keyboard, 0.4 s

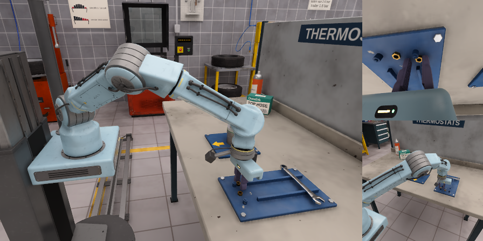R 174 416 521, 0 100 1, -28 -1 96, 24. Base. Camera 440, 0 39 92, 100 0 0

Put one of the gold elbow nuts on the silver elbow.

> x24
